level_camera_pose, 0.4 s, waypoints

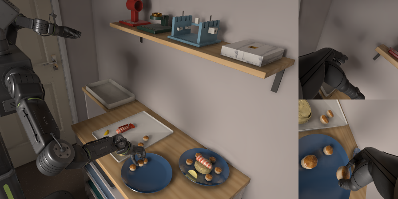R -24 804 789, 33 93 -17, 64 -8 77, 18, tips 13 18 104, 13 60 106, 5 37 56, -8 35 50, -18 34 45. L -410 298 1287, 93 36 8, 13 -11 -99, 81, tips 13 10 103, 18 -89 104, 3 -89 105, -11 -90 102, -24 -88 86. Base. Camera 903, 1 49 87, 100 -3 0
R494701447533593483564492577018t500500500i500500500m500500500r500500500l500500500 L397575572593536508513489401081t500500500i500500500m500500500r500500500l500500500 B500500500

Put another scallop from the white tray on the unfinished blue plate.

R504709431526593473584492553003t500506499i500494499
